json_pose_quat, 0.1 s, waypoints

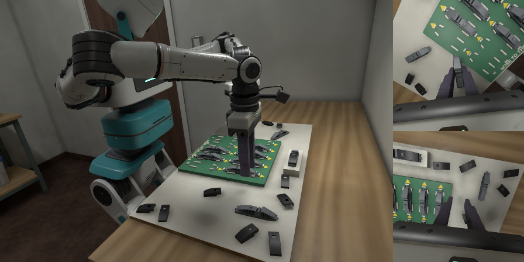R 523 -160 90, -1 0 -100, -3 -100 0, 34. L 423 176 90, 0 0 -100, -73 -68 0, 22. Base. Camera 667 -684 426, -44 82 -37, 89 43 -12
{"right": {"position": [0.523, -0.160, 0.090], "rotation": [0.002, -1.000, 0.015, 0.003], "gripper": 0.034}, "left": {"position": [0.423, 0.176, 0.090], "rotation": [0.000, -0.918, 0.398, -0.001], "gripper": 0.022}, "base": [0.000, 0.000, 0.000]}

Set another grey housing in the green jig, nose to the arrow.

{"right": {"position": [0.555, -0.222, 0.080], "rotation": [-0.001, -1.000, 0.012, 0.000]}, "left": {"position": [0.376, 0.097, 0.083], "rotation": [-0.002, -0.993, 0.115, -0.002], "gripper": 0.000}}
